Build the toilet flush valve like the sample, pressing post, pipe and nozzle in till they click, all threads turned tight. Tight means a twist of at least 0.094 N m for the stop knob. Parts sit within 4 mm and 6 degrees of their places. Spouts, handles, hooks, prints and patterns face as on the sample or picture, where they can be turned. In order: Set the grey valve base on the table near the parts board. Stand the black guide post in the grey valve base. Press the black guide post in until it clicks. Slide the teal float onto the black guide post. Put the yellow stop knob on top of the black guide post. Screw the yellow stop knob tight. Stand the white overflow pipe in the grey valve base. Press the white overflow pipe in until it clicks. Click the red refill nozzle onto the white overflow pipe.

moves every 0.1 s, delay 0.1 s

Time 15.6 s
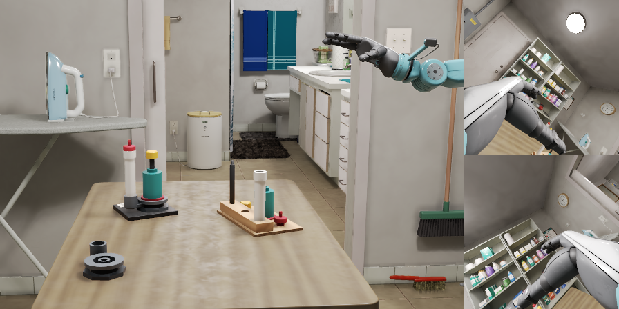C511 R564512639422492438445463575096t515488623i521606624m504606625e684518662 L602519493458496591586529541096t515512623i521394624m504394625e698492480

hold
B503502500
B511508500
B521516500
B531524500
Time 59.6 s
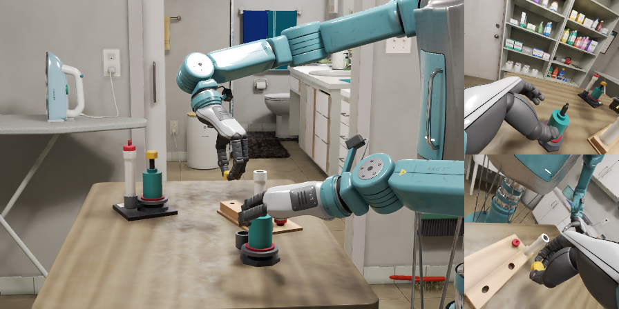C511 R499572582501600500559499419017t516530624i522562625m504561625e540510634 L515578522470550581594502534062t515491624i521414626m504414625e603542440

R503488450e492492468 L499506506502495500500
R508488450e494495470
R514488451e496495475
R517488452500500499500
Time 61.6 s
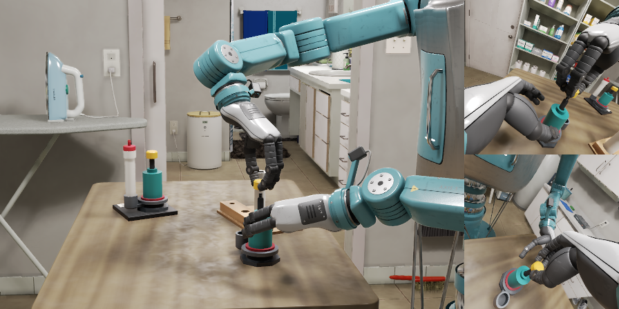C511 R512565533502600500559499419017t516530624i522562625m504561625e537508606 L516582524462547580590500543063t515492625i521414626m504414625e609550449

Rt501518494i498487495m501494498 L494508513i500504500m500505500
L494508514t500496500i500505500m500505500
L494507512t500496500i500505500m500505500
L495506510t500496500i500505500m500505500
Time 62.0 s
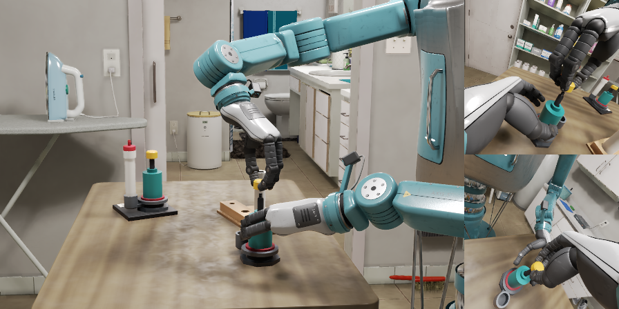C511 R512565533502600500559499419017t516529624i520562625m504561625e537508606 L513584529461547579590501544053t515487625i521419626m504420625e608554455

L498503506t500496500i500505500m500505500
Lt500496500i500506500m500505500
L500500500t500496500i500506500m500505500
Lt500496500i500506500m500505500
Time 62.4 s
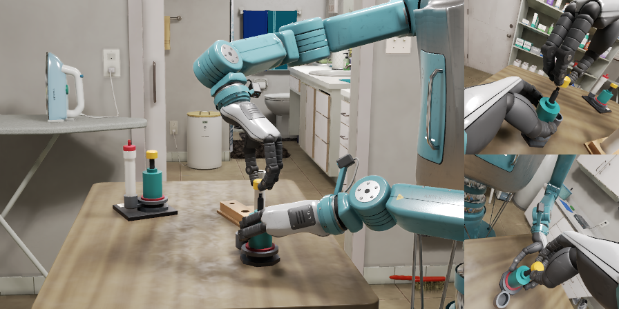C511 R512565533502600500559499419017t516529624i520561625m505561625e537508606 L512586532461547579590501544043t516483625i521425626m504425625e607556458

R500500500501500499500 Lt500496500i500506500m500505500
R500501500501500498500 Li500503499m500501499
L500502499t500489498i500506498m500502499
R500502500 L500504499t501482496i500510497m500504498
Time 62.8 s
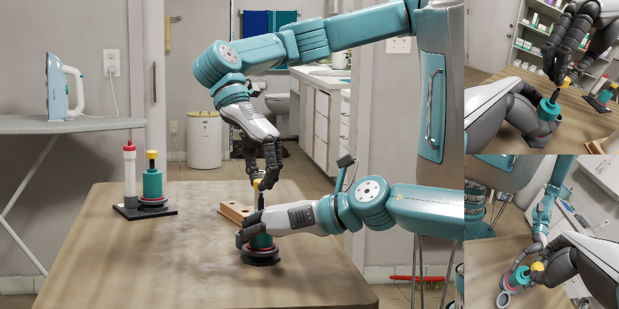C511 R512565533503600501559499419017t516529624i520561625m505561625e537508605 L512586532461547579590501544036t516481625i521430626m504430626e607556458

R500502500 L500506500t501481495i499511497m500505498
R500503500 L500507500t500481495i499513497m500507498
hold
Lt499481496
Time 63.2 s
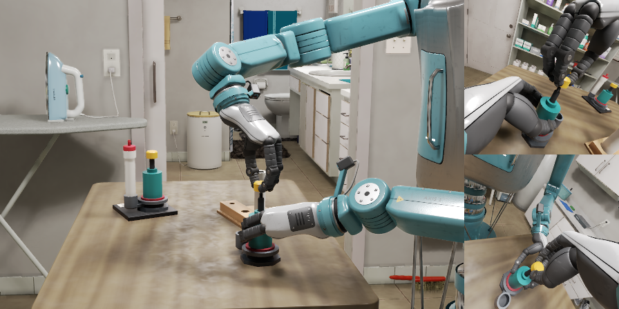C511 R512566533503600501559499419017t516529624i520561625m505561625e537509605 L512587532461546580590501544034t517479624i521430625m504430625e608556459

Lm500506499
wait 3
R500501501501500500500
R500502501
R499503500
R499503499
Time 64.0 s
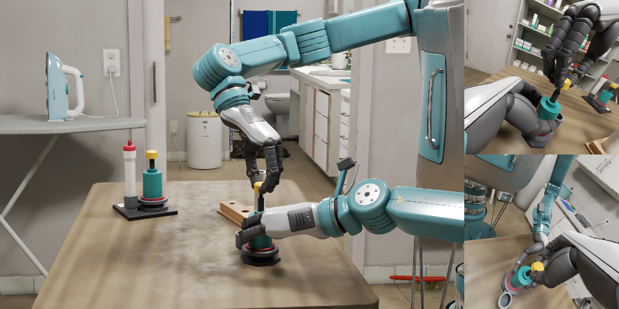C511 R513566534503600502559499419017t516529624i520561625m505561625e537509605 L512587532461546580590501544034t517479624i521431625m504430625e608556459

R500503500i500488496m500495498
R500504500 Lt498481496
R499504500
hold
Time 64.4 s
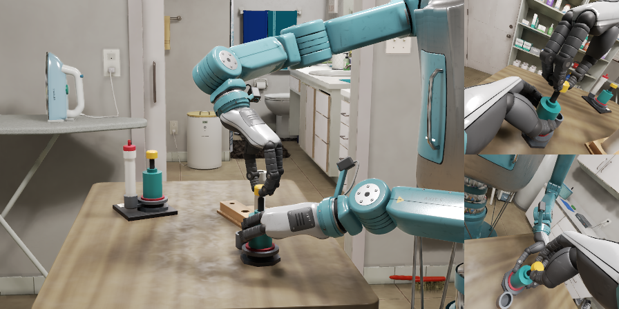C511 R513568534503600502559499419017t516529624i521562625m504561625e538510604 L512587532461546580590501544034t517479624i521431625m504430625e608556459

hold
R500501500500511500500e497498516
R499501500500523500500
R499501500500534500500
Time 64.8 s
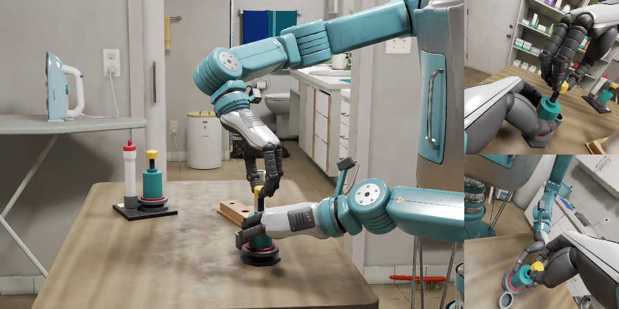C511 R512568533503600502557499418017t516529624i521562625m504561625e537509606 L512587532461546580590501544034t517479624i521431625m504430625e608556459

R498502500500542500500e498490539
R498501500499543500500 Lt497481495
R499501501499539500500
R500502501500536500500e500495515
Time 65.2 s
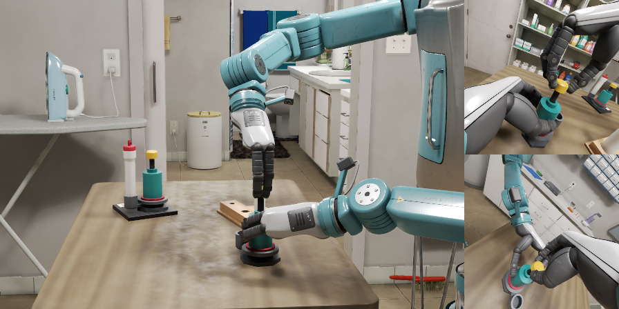C511 R512568533503600500501500400017t516530624i521562625m504561625e536505621 L512587532461546580590501544034t517479624i521431625m504430625e608556459

R500502500500537499500e505517511
R499502500500540499500e509534505
R498502500500543500500
R498502501500548501500
